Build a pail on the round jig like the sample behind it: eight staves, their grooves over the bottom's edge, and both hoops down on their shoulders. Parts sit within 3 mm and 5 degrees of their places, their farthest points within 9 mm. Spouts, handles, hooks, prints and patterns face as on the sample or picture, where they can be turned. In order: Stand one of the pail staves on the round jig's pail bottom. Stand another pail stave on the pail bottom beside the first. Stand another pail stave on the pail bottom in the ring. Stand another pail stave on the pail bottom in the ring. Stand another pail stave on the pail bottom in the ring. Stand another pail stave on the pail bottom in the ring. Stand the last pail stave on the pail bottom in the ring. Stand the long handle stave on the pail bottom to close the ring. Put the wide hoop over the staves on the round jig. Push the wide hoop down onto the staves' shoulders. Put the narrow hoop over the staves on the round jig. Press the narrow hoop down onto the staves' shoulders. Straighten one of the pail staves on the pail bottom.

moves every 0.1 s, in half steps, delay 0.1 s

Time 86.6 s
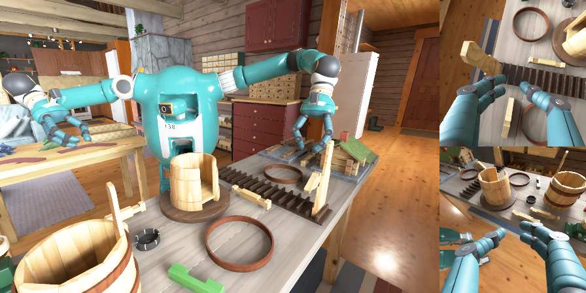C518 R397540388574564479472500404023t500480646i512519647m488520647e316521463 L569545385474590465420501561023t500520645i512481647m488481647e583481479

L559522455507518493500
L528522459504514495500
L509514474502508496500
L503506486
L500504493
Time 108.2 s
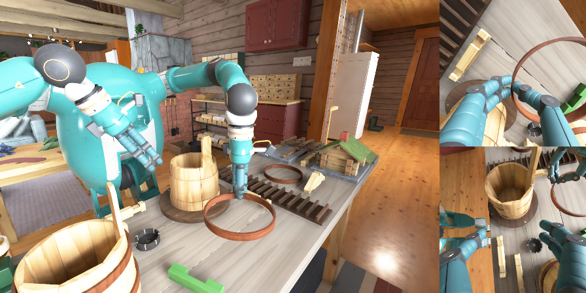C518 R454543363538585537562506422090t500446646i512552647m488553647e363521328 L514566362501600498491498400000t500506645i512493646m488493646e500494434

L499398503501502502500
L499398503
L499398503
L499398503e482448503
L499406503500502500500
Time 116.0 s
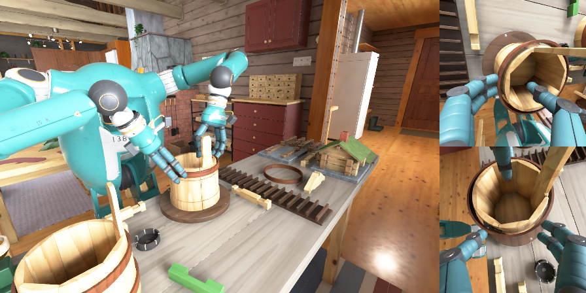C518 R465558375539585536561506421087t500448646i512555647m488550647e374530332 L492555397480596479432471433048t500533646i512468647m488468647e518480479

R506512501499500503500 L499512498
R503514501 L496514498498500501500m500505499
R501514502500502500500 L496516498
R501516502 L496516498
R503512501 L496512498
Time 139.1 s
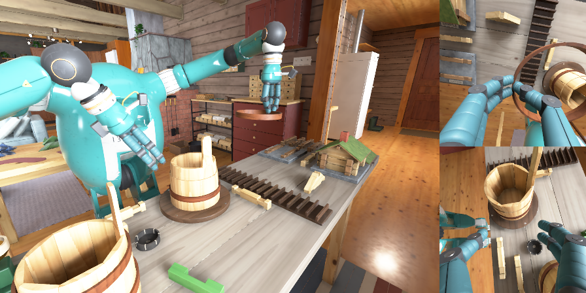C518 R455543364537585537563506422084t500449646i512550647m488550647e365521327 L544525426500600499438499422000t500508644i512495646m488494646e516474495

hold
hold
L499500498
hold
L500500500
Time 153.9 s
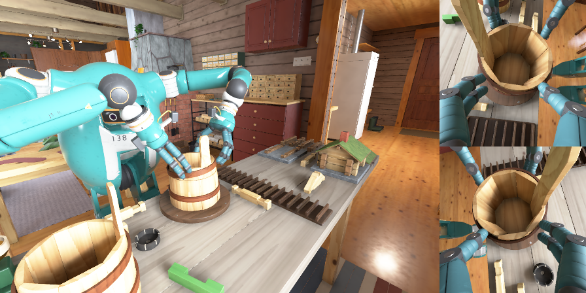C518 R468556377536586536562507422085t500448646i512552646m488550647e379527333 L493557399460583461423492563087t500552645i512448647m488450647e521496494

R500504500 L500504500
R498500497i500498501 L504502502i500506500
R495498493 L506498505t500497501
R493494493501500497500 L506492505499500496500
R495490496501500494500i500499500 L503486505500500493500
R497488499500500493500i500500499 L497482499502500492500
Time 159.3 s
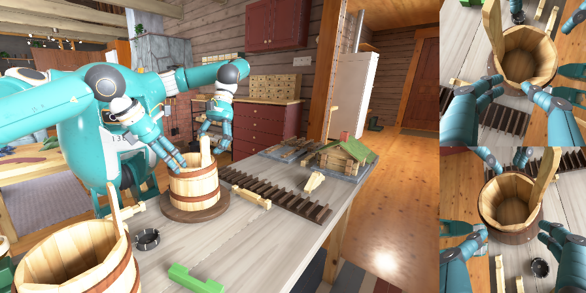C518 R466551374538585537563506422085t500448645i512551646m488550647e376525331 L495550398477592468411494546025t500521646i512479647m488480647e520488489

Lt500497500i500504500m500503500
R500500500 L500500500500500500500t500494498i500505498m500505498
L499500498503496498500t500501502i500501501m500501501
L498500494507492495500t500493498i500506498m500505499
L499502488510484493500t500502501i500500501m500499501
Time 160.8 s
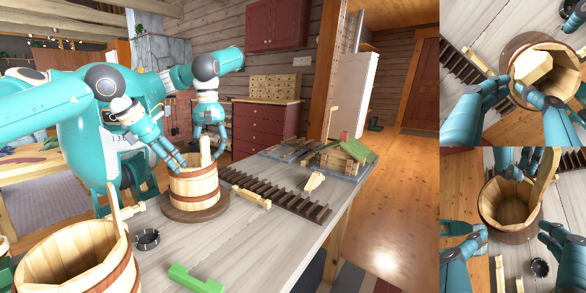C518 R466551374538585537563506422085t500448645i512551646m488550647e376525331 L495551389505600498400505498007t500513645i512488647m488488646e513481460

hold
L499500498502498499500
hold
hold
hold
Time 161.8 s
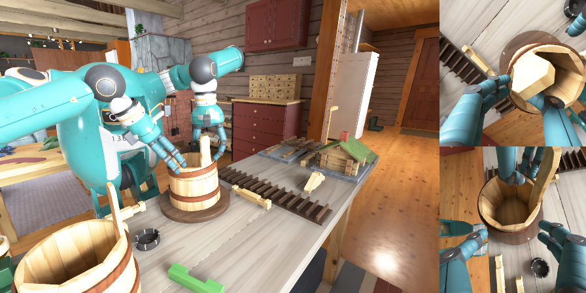C518 R466551374538585537563506422085t500448645i512551646m488550647e375525331 L495552388507600500400507498007t500513645i512489646m488488646e512481458

L500510500
L501510502
hold
hold
Li500499501
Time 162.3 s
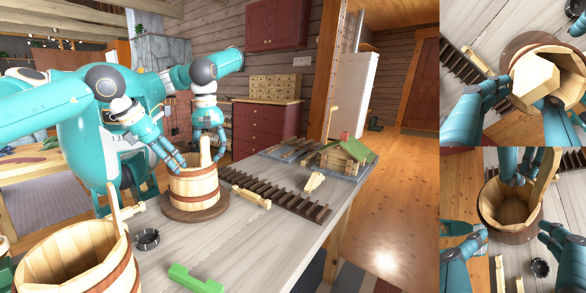C518 R466551374538585537563506422085t500448645i512551646m488550647e375525331 L495553388507600499400507498007t500513645i512489646m488488646e512482457

hold
L503506501501500502500
L506508501
L507510503502500503500t500496498i500503499m500503499
L507512503502500506500t500495498
L506512501500500507500m500503499
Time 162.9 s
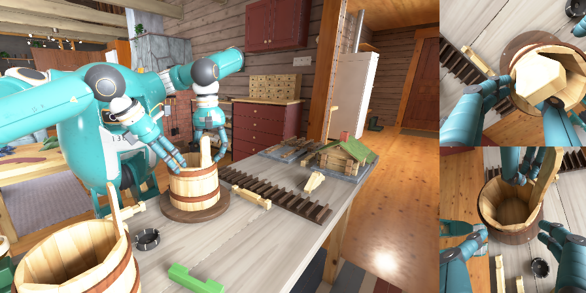C518 R466551374538585537563506422085t500448645i512551646m488550647e375525331 L496554388506600500400506498004t500511644i512490645m488490646e512482458

L504512499500500507500
L503514501502500506500
L503518501502500506500
L503522501
L503524501
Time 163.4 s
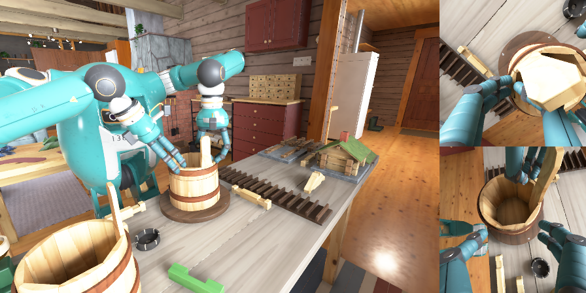C518 R465551374538585537563506422085t500448645i512551646m488550647e375525331 L497555388500600499400500498002t500510644i512491645m488490645e513484459

hold
L501522502
hold
Lt500494498m500504499
R501500502500502500500 Lt500493498i500502501m500505499
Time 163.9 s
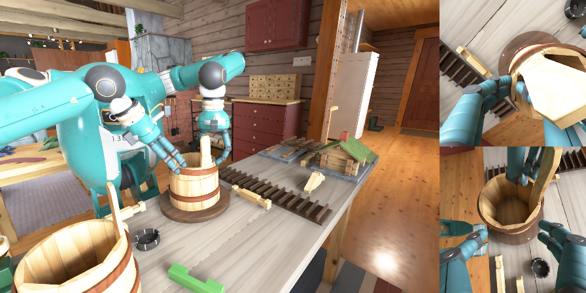C518 R466551374538585537563506422085t500448645i512551646m488550647e375525331 L497556387500600499400500498005t500512645i512491644m488489646e514485459

R501504512500516500500 Lt500492497i500503500m500505498
R502508523500530500500
R503512529497534499500 Lt500490496i500504500m500507498
R504514527497532499500
R504512517499520498500 Lt500489495i500505499m500508497
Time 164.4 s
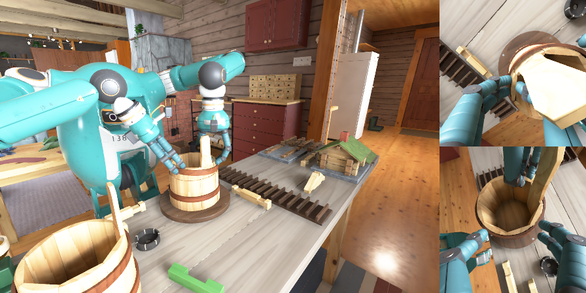C518 R466553379545585528546505411085t500448645i512551646m488550647e375526331 L497556387500600499400500498005t500512645i512491644m488489646e514485459

R503510505
R500508500 Lt500487494i500507498m500509496
R500508500501500502500
R503510501502500503500 Lt500486494m500510496
R506512501 Lt500485493i500508498
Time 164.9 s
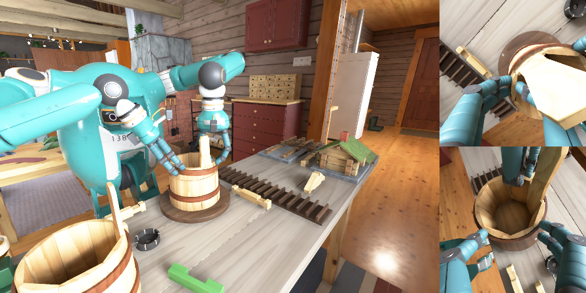C518 R466554380547584525540505408086t500448645i512551646m488550647e376528332 L497556387500600499400500498004t500512645i512491644m488490646e513485459

R506516501 Lt500484493m500511496
R506518501i500498501
Ri500497501 Lt500483492i500510497m500513495
Rt500502500 Lt500483491i500511496m500514494
Rt500502501i500496501
Rt500503501 Lt500481490i500513495m500515493
hold
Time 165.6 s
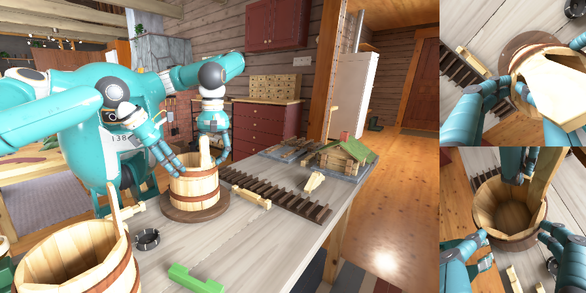C518 R467556380547584525540505408088t500447645i512552646m488550647e376529332 L497556387500600499400500498004t500511644i512491645m488490646e513485459

R506514501i500495502 Lt500480490i500514495m500516493
R507518503t500504501 Lt500479489m500517492
R507522503502498503500i500494502
R507522503t500505500 L501514502
R506520501i500496500m500497500 L503516501
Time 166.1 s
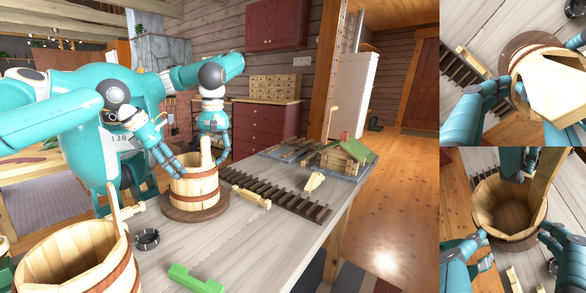C518 R467557380547585526540506409088t500447646i512553647m488550647e376529332 L497556388500600499400500498004t500511644i512491645m488490645e513485459

R507520503t500507500i500494500m500495500 L503518501
R507520503i500494500 Lt500480490i500514494m500516493
Ri500494501 L503520501
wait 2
R507516500t500505501i500495501m500501500
Rt500504501i500496501m500502500
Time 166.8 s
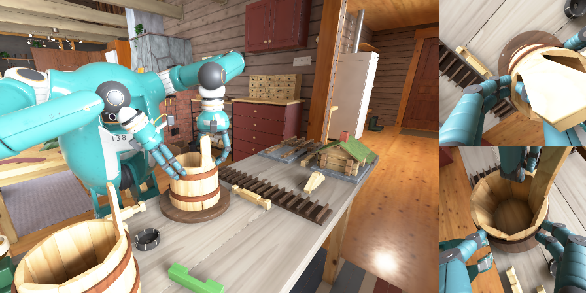C518 R467558381547584527541506409086t500447645i512554646m488546647e376530333 L497556387500600499400500498003t500511644i512491645m488490645e513485459

Rt500503501
Rt500503500i500497501m500502500
Rt500502500m500502500
Ri500498501 L501516502
L500514500t500484492i500511495m500512495
Rm500501500 L498514501t500494498i500504499m500504499
Lt500499500i500501500m500501500e499498498
R506516501 L500516500
Rt500505501i500496501m500499500 L500518500t500499500
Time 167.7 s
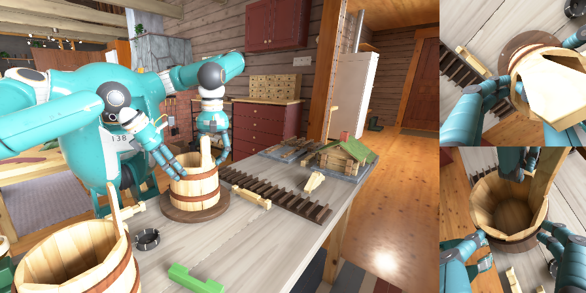C518 R467558380547584527541506409089t500446645i512554646m488549647e376530332 L497556388501600499400500498005t500512645i512490645m488489645e513484458

Rt500506501i500495501m500498500
Rt500508501i500494501m500497500 Lt500498499
Lt500497499
Rt500507501m500499500 Lt500497498m500502500
Rt500506501i500495501 Lt500496498i500503499m500503500
Rt500505501i500496501m500501500
Rt500504501i500497501m500502500
R502512499 Lt500498499i500499501m500499501
R499508498t500503501m500502500 L498510501t500495498i500501500m500502500
R495506496t500504500 L499508503t500491497i500504499m500504499
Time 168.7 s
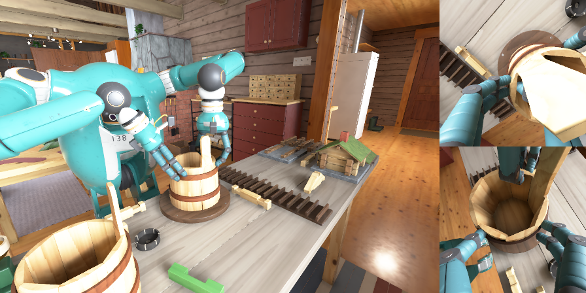C518 R467559380546584527541507409088t500446645i512554646m488548647e376530332 L497557387501600499400501498006t500513645i512490645m488489645e513484458

R491502494t500505500i500495501m500499500 L501508502
R490500492t500507500i500494501m500497500 L501506502501500502500m500505499
R487498492t500507500i500494500 L501504502t500492497m500504499
R486494490500498500500t500504500i500496500 Lt500494497i500503499m500503499
R485488489500496500500t500496500i500502500m500504500 L501504502t500495498i500502500m500502500
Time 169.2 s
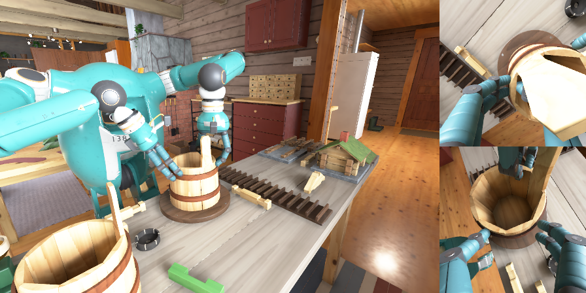C518 R464558379546585526541506409077t500453645i512548647m488546647e373530332 L497557387500600500400500498006t500512645i512490645m488489645e513484458

R488484486500494500500 Lt500497499i500501500m500501500
R492482488500492500500
R497488492 L500504500t500498499i500501500
R498496497 Lm500501500
R500500500 Lt500499499i500499500m500500501
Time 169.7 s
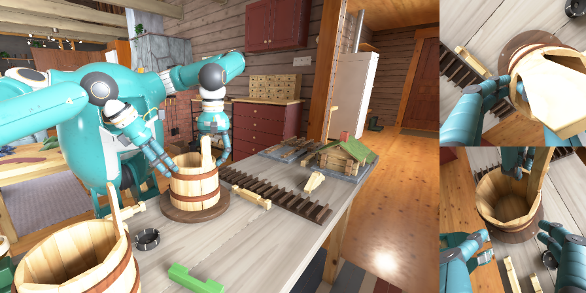C518 R462554376545585528545506411084t500449645i512550647m488550647e371527330 L497557387500600500400500498007t500513645i512489646m488488646e513484458

hold
Lm500500499
Lt500497499i500501500m500501499
Lt500495498i500503499m500503499
Lt500493497i500505498m500505498
R499500498 Lt500494498i500504499
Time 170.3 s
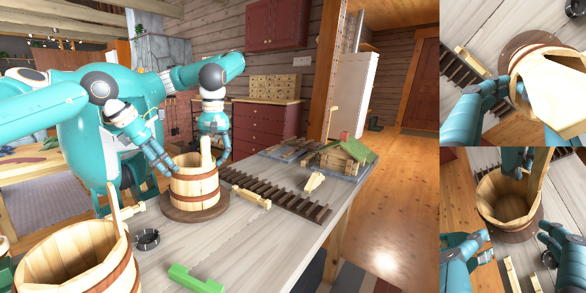C518 R462553376545585528545506411085t500449645i512551647m488550647e371527330 L497557387500600500400500498007t500512645i512489646m488488646e513484458

R493494493501498497500 L500500500t500498500i500501500m500501500
R484484484501494494500 L500498500t500502500i500499500m500499500
R472472473502492492500 L500498500t500503500i500497500m500497500
R463462465501490487500 L500496500t500500499i500499500m500500499
R458456461501488484500 L498490501t500501500i500499500m500499500
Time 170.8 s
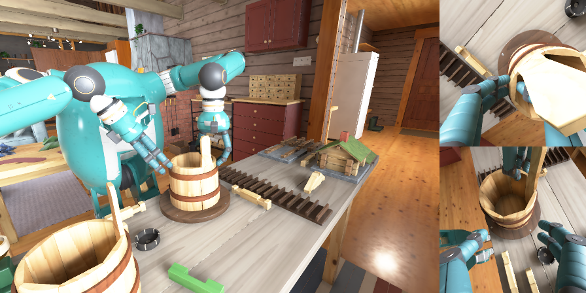C518 R458549372548582531549504413085t500449645i512551647m488550647e365526329 L497556388500600500400500498010t500514645i512488646m488487645e513484458

R459458462503488486500 L499480506t500505501i500495501m500495501
R471468472502490492500 L501464512t500514501i500486501m500485501
R483480483501494494500 L502450520t500505501i500494501m500495501
R492490491 L505446538494506502500t500510500i500490500m500490500
R497496495 L509452552487514506500t500514500i500485500m500486500
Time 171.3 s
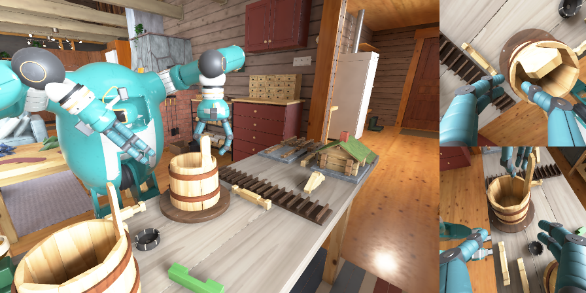C518 R450540364553577536556500417085t500449645i512551647m488550647e352523328 L497547391499600499400499498028t500523646i512479647m488478646e513480462

R499498498500500500500 L511468551481520508500t500521500i500479500m500479500
L512484542477524509500m500484500
L513494537475528510500
L513496532474528511500
L514498531474526511500
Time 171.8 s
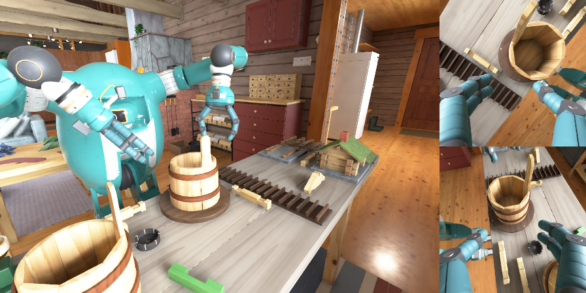C518 R450539364553577536556500417085t500449645i512551647m488550647e351523328 L500541403491597480402495520069t500544646i512458647m488458646e518480485

L514498531475526513500
L514498531476528512500e494510572
L513498530475528510500
L513496530474526511500
L513500532474526511500
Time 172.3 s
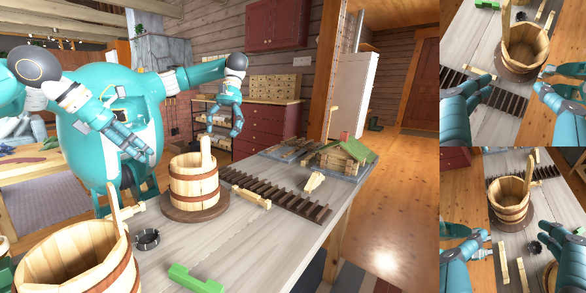C518 R450539364553577536556500417085t500449645i512551647m488550647e351522328 L503539411475589461411494545070t500544646i512457647m488457646e517483505

L514498531475526510500
L514498527477524509500
L510498518483518507500
L504500509491512504500
L501500504497506502500
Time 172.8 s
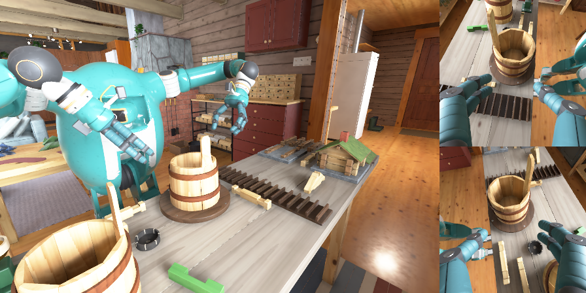C518 R450539364553577536556500417085t500449645i512551647m488550647e351523328 L506538417460578451422499562070t500544646i512457647m488457646e514487518

L501500502498502501500
L501500502
hold
hold
hold
R503502505497492499500t500510500i500492500m500492500
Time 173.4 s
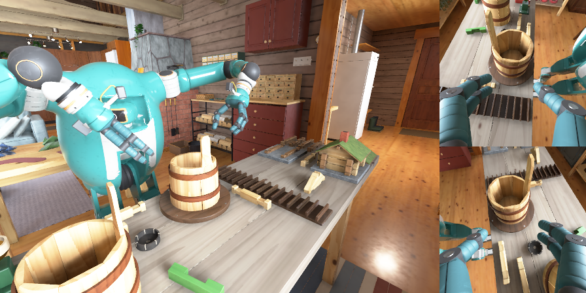C518 R450539364553577536556500417085t500449645i512551647m488550647e351522328 L506539418459577451423500564070t500544646i512457647m488457646e514487519

R510502510494482502500t500514500i500489500m500488500
R516502516492474506500i500489500m500488500
R519502521490468507500t500506500i500488500m500488500
R522502524487464506500t500506500i500488500m500488500
R520502525487464506500t500511500i500488500m500488500
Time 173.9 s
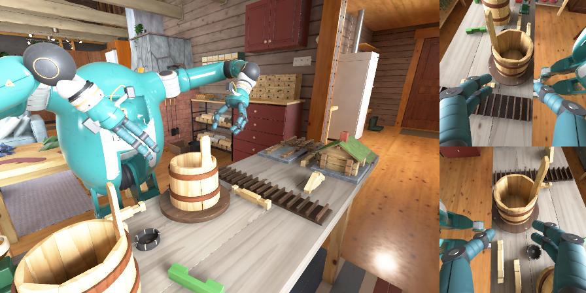C518 R452540367544581540570498429059t500462645i512539647m488537647e359522328 L506539418459577451423500564070t500544646i512457647m488457646e514487519

R520504525487464506500t500512500i500488500m500489500
R522504524487464506500t500507500i500494500m500494500
R522506524487464506500t500505500i500495500m500496500
R521510527487464506500t500504499i500497499m500497499
R521514530487464506500t500510497i500492498m500492498
